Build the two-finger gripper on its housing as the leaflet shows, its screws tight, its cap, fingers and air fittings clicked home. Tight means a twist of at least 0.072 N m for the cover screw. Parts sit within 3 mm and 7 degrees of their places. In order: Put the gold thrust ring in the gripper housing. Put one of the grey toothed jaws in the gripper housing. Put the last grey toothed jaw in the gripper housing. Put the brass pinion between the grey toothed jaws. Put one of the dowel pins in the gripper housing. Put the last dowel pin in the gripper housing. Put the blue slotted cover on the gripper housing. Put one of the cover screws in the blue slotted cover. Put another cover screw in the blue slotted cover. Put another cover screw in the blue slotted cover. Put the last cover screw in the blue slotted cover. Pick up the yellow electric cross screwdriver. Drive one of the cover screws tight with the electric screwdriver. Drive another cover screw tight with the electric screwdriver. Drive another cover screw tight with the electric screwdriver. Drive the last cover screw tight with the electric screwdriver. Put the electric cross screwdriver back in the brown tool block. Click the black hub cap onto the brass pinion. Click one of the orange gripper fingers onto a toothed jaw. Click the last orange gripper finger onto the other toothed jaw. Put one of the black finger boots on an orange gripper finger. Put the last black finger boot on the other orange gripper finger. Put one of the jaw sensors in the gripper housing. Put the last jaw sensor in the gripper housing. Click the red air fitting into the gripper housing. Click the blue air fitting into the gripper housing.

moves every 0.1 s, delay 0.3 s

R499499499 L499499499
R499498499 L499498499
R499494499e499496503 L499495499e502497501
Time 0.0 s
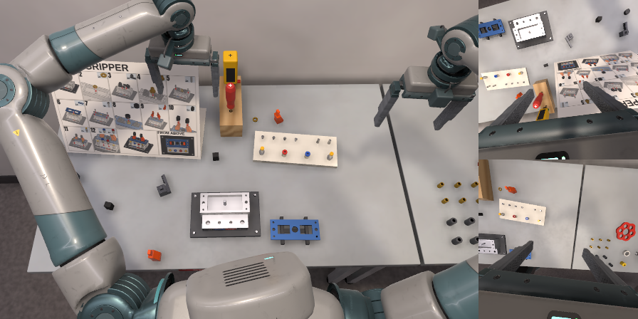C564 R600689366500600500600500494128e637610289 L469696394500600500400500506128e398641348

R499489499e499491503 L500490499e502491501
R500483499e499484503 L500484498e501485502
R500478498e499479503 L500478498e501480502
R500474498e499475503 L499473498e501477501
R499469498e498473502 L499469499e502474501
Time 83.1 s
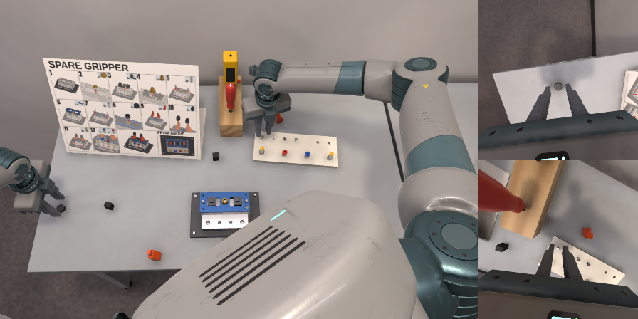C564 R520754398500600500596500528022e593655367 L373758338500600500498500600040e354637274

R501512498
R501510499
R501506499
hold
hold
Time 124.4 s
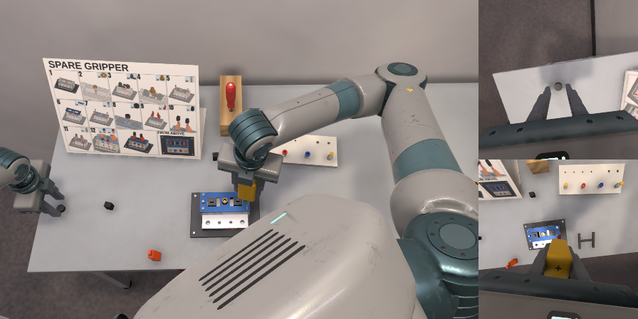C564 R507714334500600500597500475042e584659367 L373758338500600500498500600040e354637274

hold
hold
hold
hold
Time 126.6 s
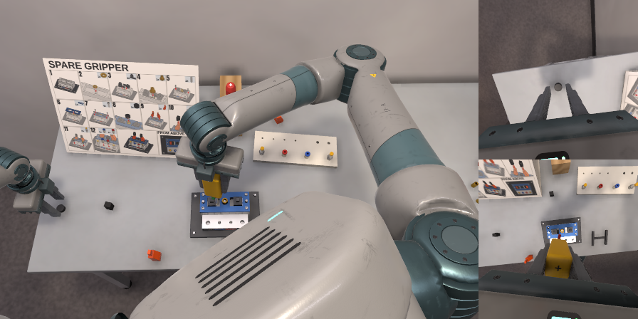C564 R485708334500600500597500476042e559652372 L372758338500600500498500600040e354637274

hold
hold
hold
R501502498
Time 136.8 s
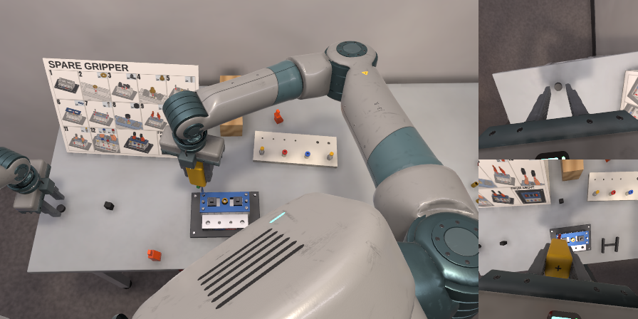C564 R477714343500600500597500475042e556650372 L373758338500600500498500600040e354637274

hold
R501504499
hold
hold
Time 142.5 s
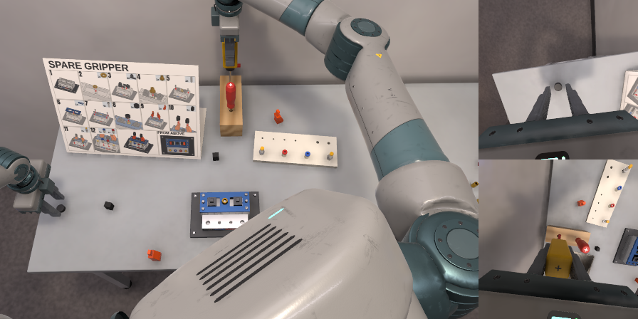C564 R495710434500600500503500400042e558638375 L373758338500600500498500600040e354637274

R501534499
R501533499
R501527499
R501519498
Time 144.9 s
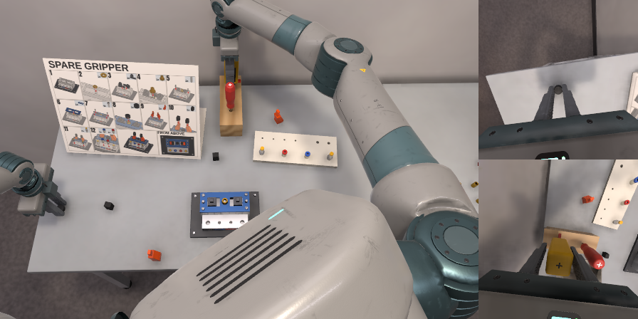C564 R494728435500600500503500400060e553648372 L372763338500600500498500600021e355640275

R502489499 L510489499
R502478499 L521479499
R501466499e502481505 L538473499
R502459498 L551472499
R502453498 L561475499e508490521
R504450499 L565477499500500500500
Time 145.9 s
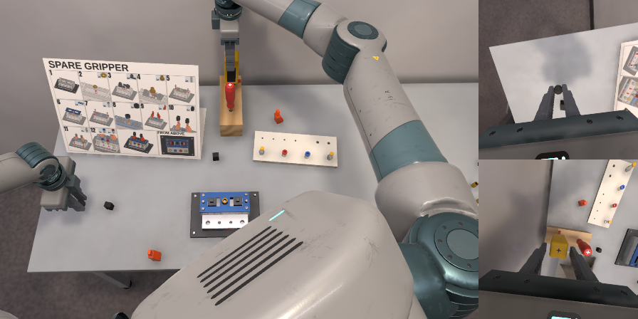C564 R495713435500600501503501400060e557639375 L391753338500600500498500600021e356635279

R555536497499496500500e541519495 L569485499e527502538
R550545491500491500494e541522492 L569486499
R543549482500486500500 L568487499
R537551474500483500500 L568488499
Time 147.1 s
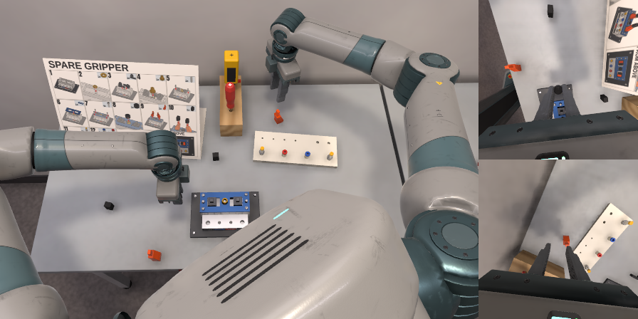C564 R531738421500600501536501407040e596653367 L464739338500600500498500600021e388640316

L538512498e535515512
L526515498
L514512498
hold
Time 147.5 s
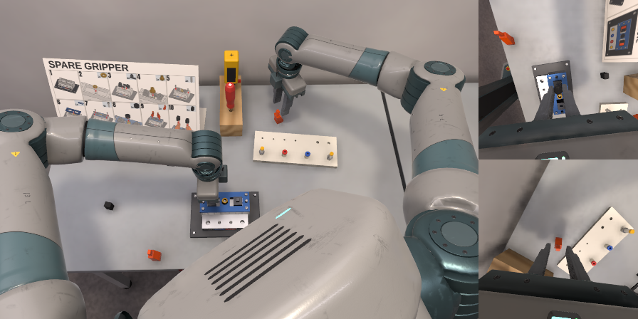C564 R534745416500600500544500410040e599655365 L483739339500600500498500600021e406645326

hold
L499499499
hold
hold
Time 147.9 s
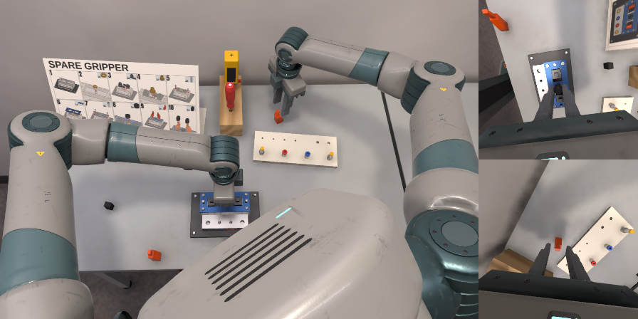C564 R534745415500600500544500410040e599655365 L492744338500600500498500600021e413649328

hold
R498498498 L498499499
L497499498
hold
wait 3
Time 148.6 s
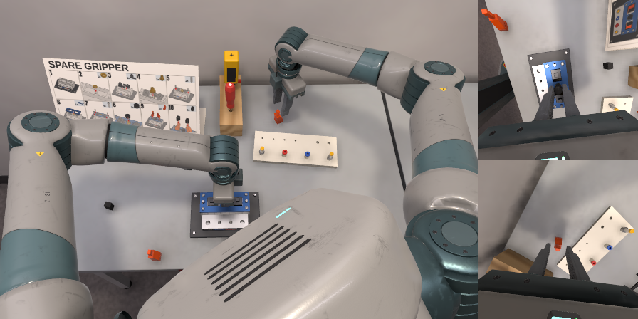C564 R534745415500600500544500410040e599655365 L492744339500600500498500600021e413649328

L499500499
L500502499
L500504499
L500505499
L499505499
L499506499
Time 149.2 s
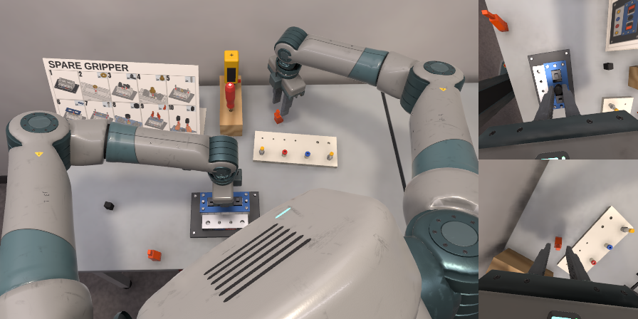C564 R534745415500600500544500410040e599655365 L492744339500600500498500600021e413649328

L499506499
L499507499
L500506499
L500508498
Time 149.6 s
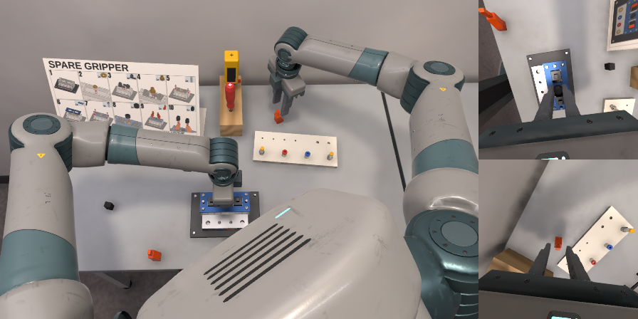C564 R534745415500600500544500410040e599655365 L492746339500600500498500600021e413650327

L499499499
hold
hold
hold
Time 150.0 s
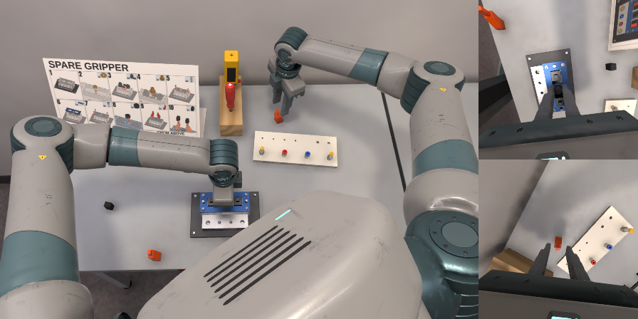C564 R534745415500600500544500410040e599655365 L492748339500600500498500600021e413651327

hold
hold
L500497498
L500496498
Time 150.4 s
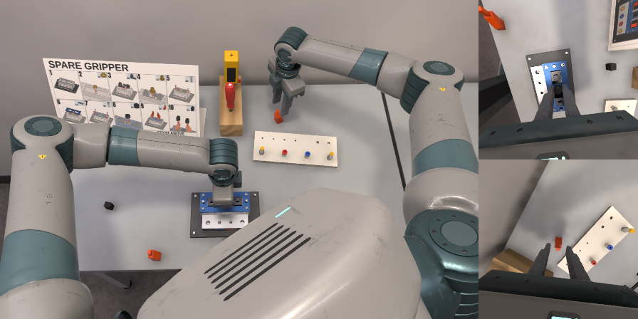C564 R534745415500600500544500410040e599655365 L492748339500600500498500600021e413651327

hold
hold
hold
L499499498
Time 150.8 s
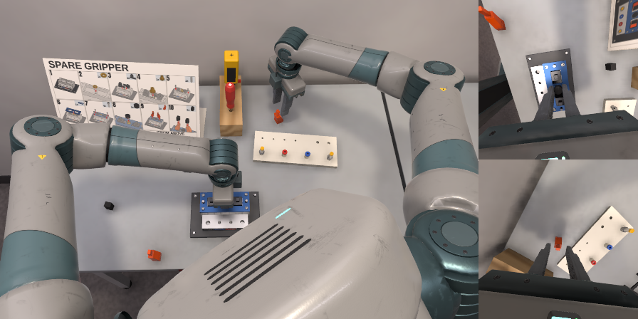C564 R534745415500600500544500410040e599655365 L492747339500600500498500600021e413651327

hold
hold
hold
L499499499
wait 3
L500499499500500500510
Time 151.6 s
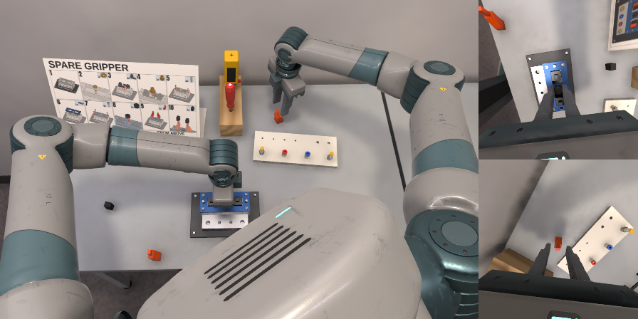C564 R534745415500600500544500410040e599655365 L492747339500600500498500600021e413651327

L500499499500500500509
hold
L499495498
L499489498
L493482494
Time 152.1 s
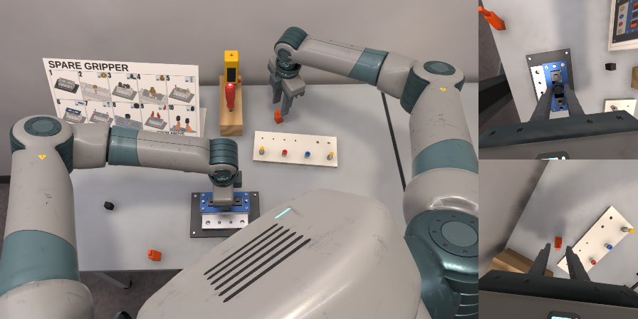C564 R534745415500600500544500410040e599655365 L492747339500600500498500600031e413651327

L484478487
L471480478500501500500
L461486470500502500500
L453494465
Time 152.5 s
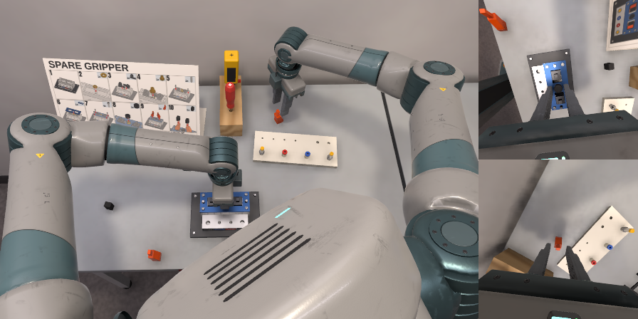C564 R534745415500600500544500410040e599655365 L492744338500600500498500600030e412649327

L451499463500502500500
L450502463e454494471
L451505462499502500505
L451506463499502501500
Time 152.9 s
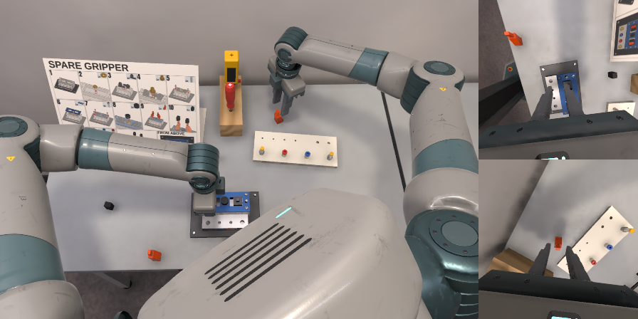C564 R534745415500600500544500410040e599655365 L480739330500600501500499600030e400645322

L452507464
L456508467500502501500
L461508470500502500505
L468507475
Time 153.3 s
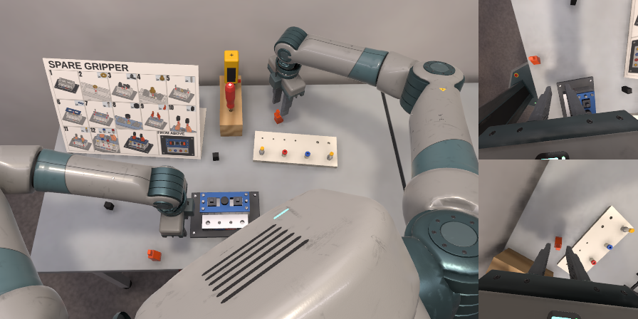C564 R534745415500600500544500410040e599655365 L463741317500600500502500600035e383644311

L474506480
L483505486
L491502492
hold
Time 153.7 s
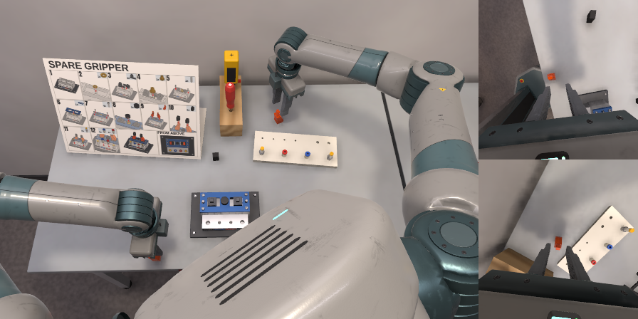C564 R533745415500600500544500410040e599655365 L449743307500600500504500600040e371644298

hold
hold
hold
L500500499
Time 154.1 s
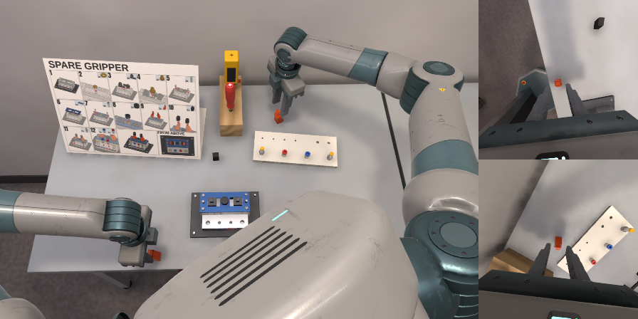C564 R533745415500600500544500410040e599655365 L444745303500600500504500600040e367644293

hold
L501500499
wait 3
L500512499
L500524499
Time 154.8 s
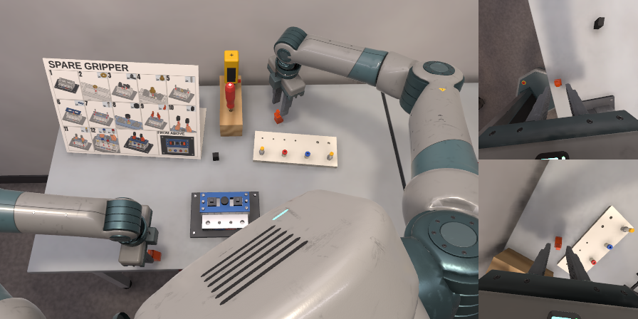C564 R533745415500600500544500410040e599655365 L445745304500600500504500600040e367644293

L500533498
L500533499e508518501
L500528499
L500522499
L500513499
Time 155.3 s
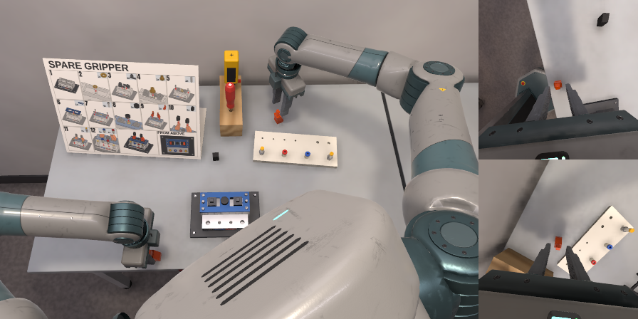C564 R533745415500600500544500410040e599655365 L445750304500600500504500600040e368649293

hold
hold
hold
L500499499500500500473
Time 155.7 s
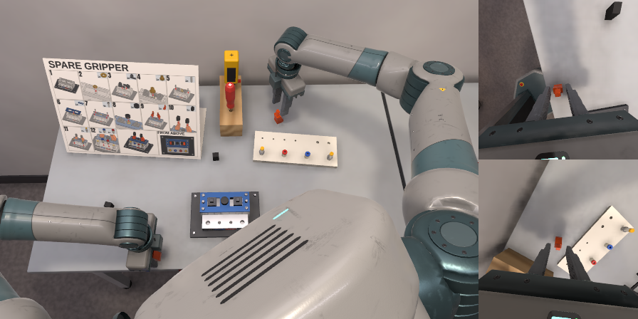C564 R533745415500600500544500410040e599655365 L445760304500600500504500600040e370653293

hold
L500499499
hold
hold
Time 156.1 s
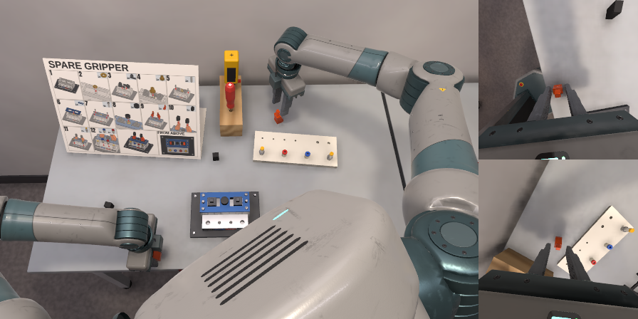C564 R533745415500600500544500410040e599655365 L445760304500600500504500600021e370653293

L500499499500500500490
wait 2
L508490504500499500500
L518481510
L530473518
L538471523500499500500
L545470527500499500500
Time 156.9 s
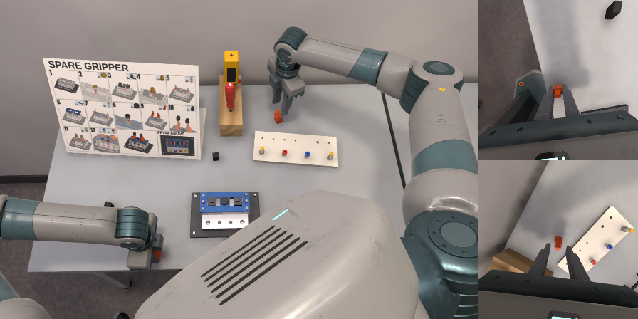C564 R533745415500600500544500410040e599655365 L445760304500600500504500600021e371653293

L549470529500498500500
L550471530e543489542
L550473530500498500500e546488540
L551474531
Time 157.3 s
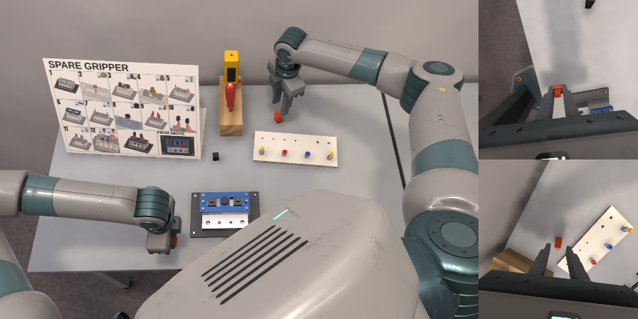C564 R533745415500600500544500410040e599655365 L459749313500600500502500600021e379651304

L551477531501498500500
L551479531
L550484530
L547490528500499499500
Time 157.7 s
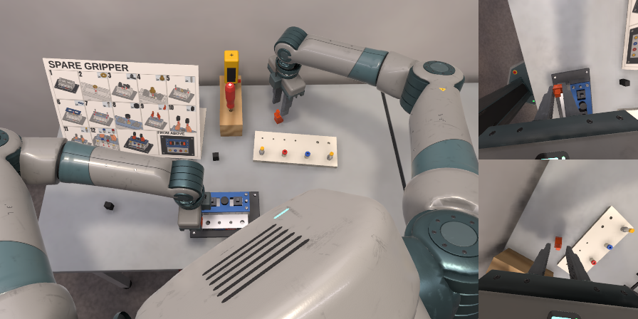C564 R534745415500600500544500410040e599655365 L476740324500600499500501600021e394647318

L541498524
L529507517501499499500
L518514511
L508512505501499500500
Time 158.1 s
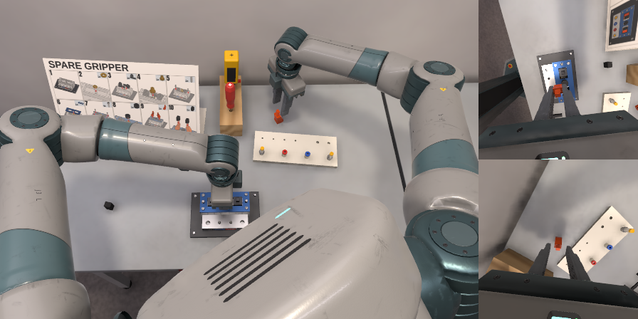C564 R534745415500600500544500410040e599655365 L493735335499600499499501600021e411645328

hold
hold
hold
hold
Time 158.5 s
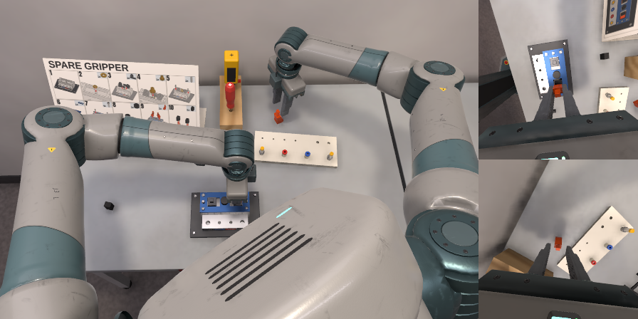C564 R534745415500600500544500410040e599655365 L500739339500600500498500600021e419648330

hold
hold
L499499498
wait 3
L499500499
L500502498500500499500
L500504498
L500505498
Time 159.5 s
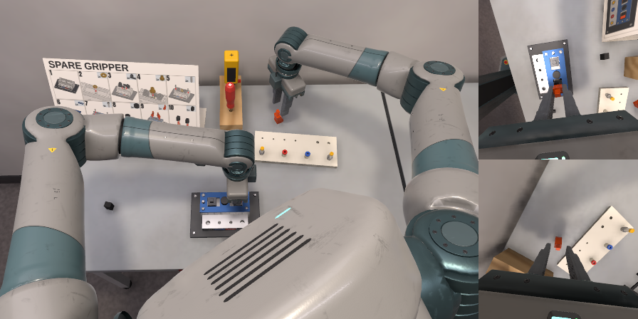C564 R534745415500600500544500410040e599655365 L500739339500600500498500600021e419648330

L500505499
L500506499
L500506499
L499506498
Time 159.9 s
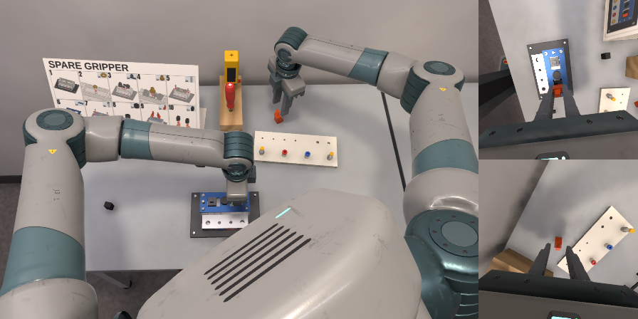C564 R534745415500600500544500410040e599655365 L500741339500600500497500600021e419649330

L499506498
L499506498e500503499
L499509498e501504499
L499511499e501505499
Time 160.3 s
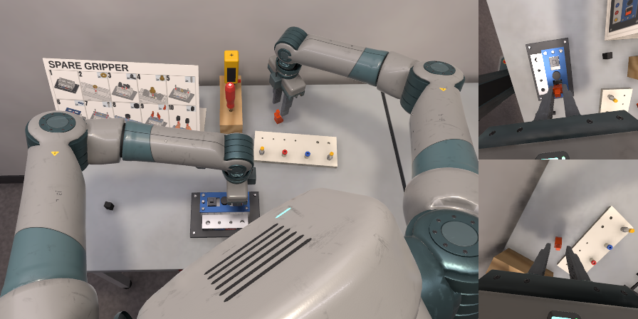C564 R534745415500600500544500410040e599655365 L500743339500600500497500600021e419651329

L500499499500500500500
hold
hold
hold
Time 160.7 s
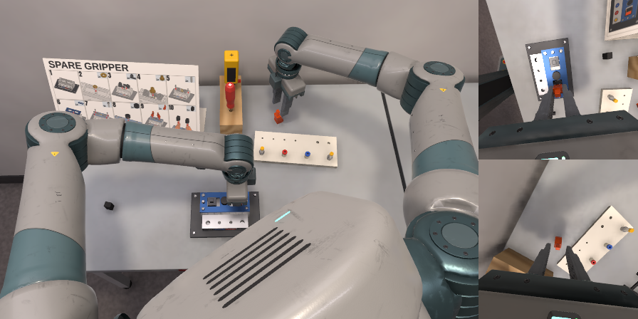C564 R534745415500600500544500410040e599655365 L500743339500600500498500600021e419651329

hold
hold
L499497498
L499496498
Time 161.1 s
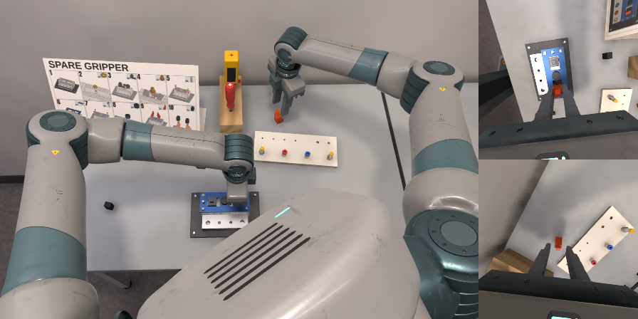C564 R534745415500600500544500410040e599656365 L500743339500600500497500600021e419651330

hold
hold
hold
R499511498
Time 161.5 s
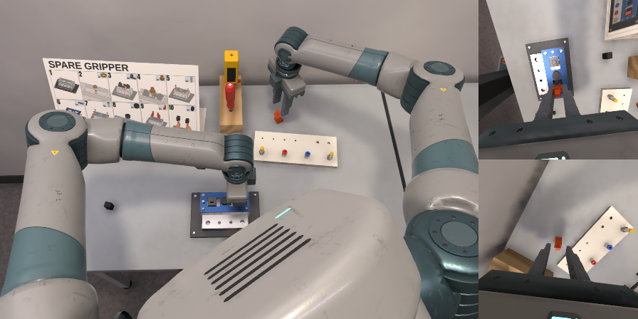C564 R534745415500600500544500410040e599655365 L500743339501600500498500600021e419651330

R500523498
R500533497
R500533498
R500527499
R499521498
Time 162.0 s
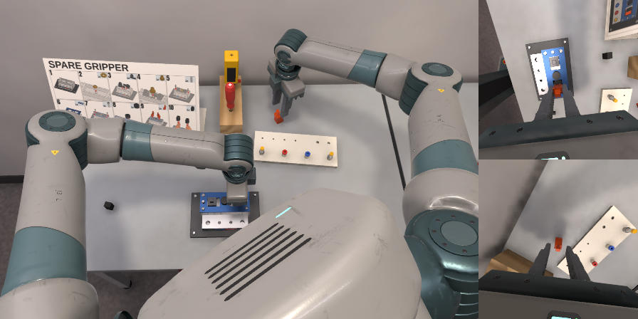C564 R534748415500600499544500410040e598657364 L500743339501600500497500600021e419651330

R499511498
hold
hold
hold
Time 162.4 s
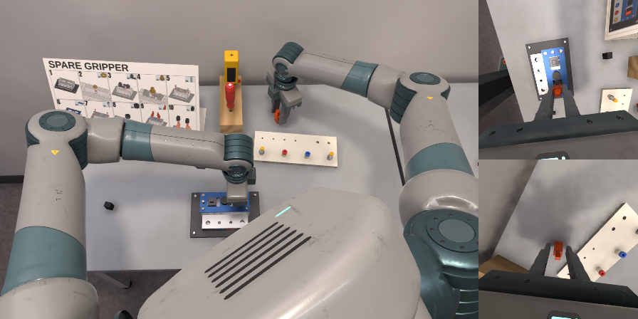C564 R534759415500600499544499410040e595663363 L500743339501600500498500600021e419651330

R500499499500500500473 L499496499500500500510
hold
L499497498
hold
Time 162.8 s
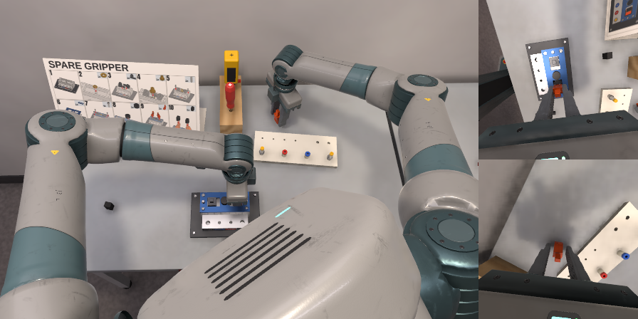C564 R534760415500600500544500410040e595663363 L500743339501600500498500600021e419651330

hold
R499499499501500500490 L500500499
hold
hold
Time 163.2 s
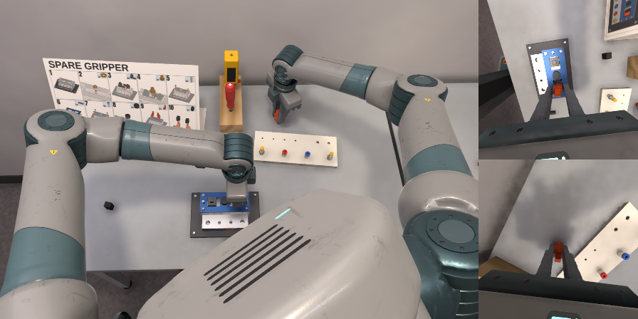C564 R534760415500600499544500410021e595663363 L500742339501600500498500600031e419650330

R500499498500500500500
hold
R499494497500496500500 L499492499
R497484494500490500500 L499479498
R493477490500484500500e503486505 L493466499
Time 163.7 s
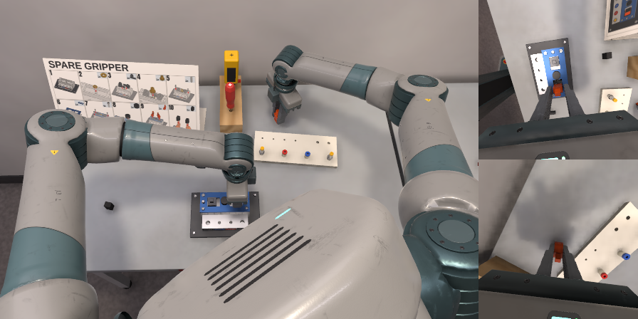C564 R534760415499600500544500410021e595663363 L500742339501600500498500600031e419650330

R490475485500480500500 L483457498
R488478481500478500500 L467462499
R485481478500476500500 L452474499
R485484477500476500500 L440490499
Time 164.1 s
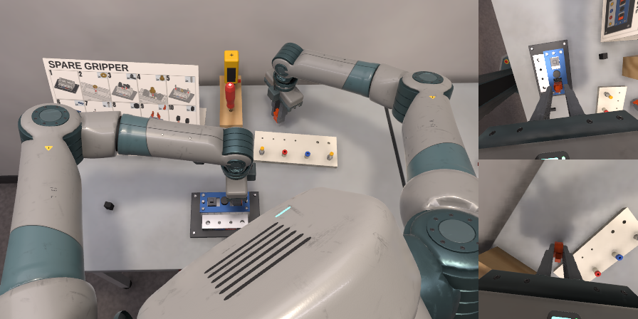C564 R533756413499600500555500416021e597661363 L499735339501600500498500600031e418647330

R484485476499476500500 L435501499
R484487476499476500500 L434509499
R484488475499476500500 L435513499500501500500
R484489475500476500500 L436516499500503500500e452497465
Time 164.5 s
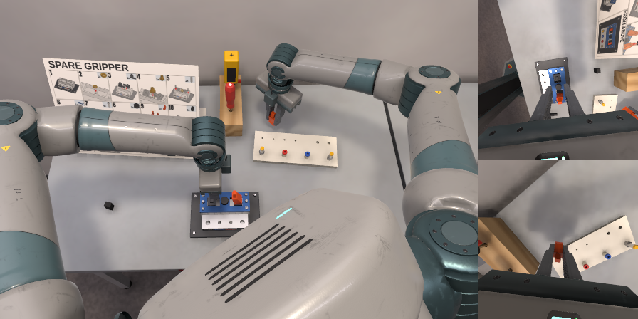C564 R528750406499600500576501435021e598658364 L483727339501600500497500600031e404639326

R484490475500476500500 L437518499500505500500e457497465
R484490475500476500500 L438520499500507501500e461497466
R484491475500477500500 L438522499500507501500e465499466
R484492474500477500500 L438523499500507501500
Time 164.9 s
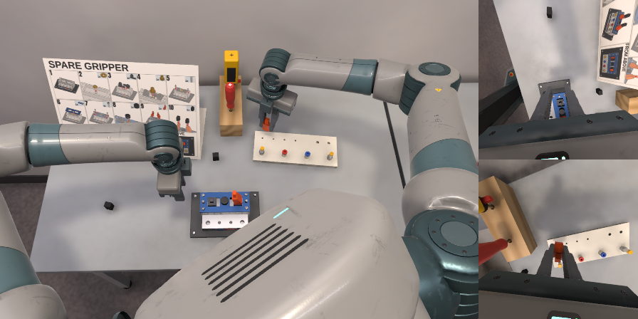C564 R522746398499600500592501460021e598656365 L461732339501600500500500600031e385638315

R484492474500476500500e489494506 L439524500501507500500
R484492474500476500500 L440524500501508500500
R483492474500476500500 L441525499501508501500
R483493474499476500500 L444523499500507501500
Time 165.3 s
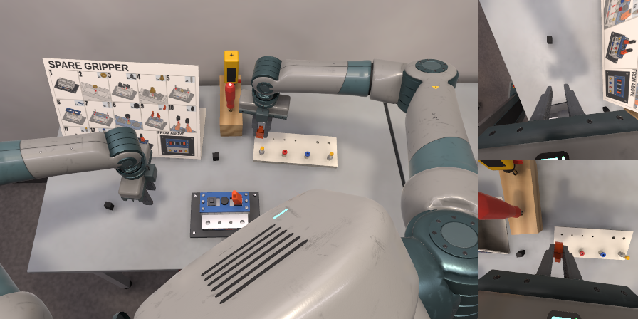C564 R517743390499600500599501487021e597655366 L439739339501600499508500600031e372637302

R484494474499476500500 L450521500500506501500
R485494474500476500500 L459518500500505501504
R485494474500477500500 L467516499501504501500e494501490
R484494475500477500500 L478511499e497500495
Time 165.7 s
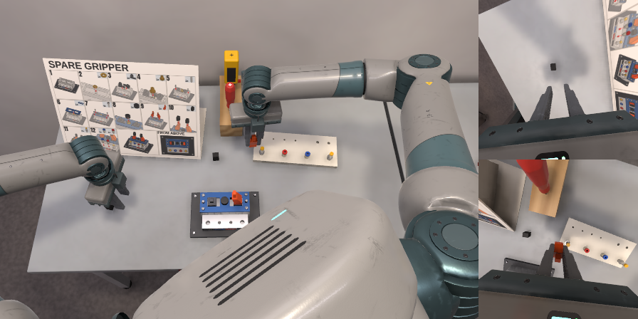C564 R512741382499600500599501513021e594653367 L421747339501600500516500599031e364638291

R484495475499477500500 L488505500e499500498
R484495474500476500500
R484495474500476500500 L500499499500500500500
R484495474500476500500
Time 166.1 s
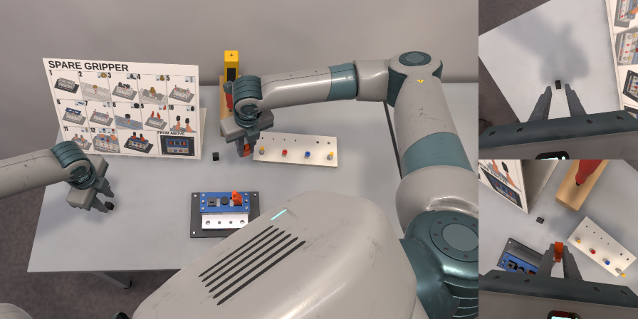C564 R505739372500600500590500543021e589653369 L408754339500600500521500598035e361639286

R484496474500476500500
R485496474500476500500 L501499499
R484496474500476500500e478498504
R485497474500476500500e477496504
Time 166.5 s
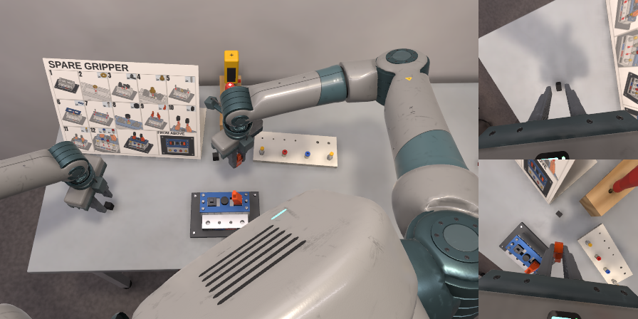C564 R499738364500600500574500567021e583652370 L407754339500600500522500598035e361639285

R484498474500476500500
R484498474500477500500
R484498474499477500500
R484498474499476500500
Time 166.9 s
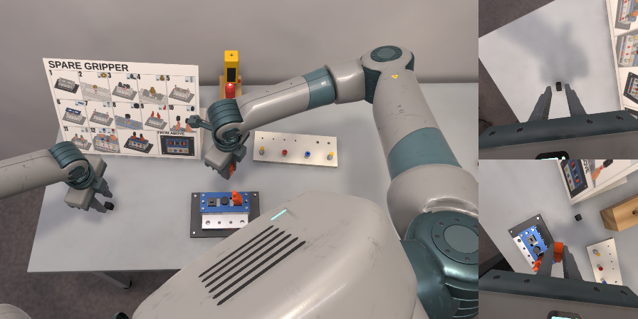C564 R494737355500600500551500586021e576652371 L407754339500600500521500598035e361639285

R485500474500476500500
R485502475500476501500
R486505477500478501500
R490505482500482501500
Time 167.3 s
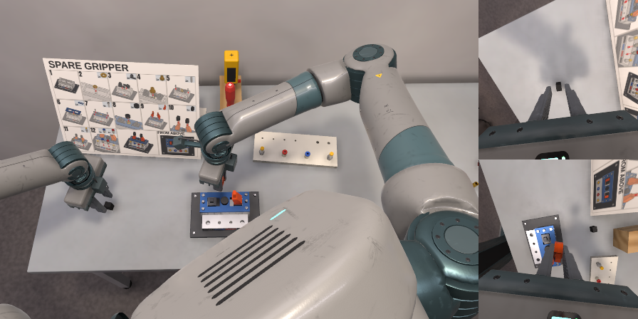C564 R488736346500600499525501597021e568651372 L407754339500600500521500598035e361639286

R495504489
R499501496500496500500
hold
hold
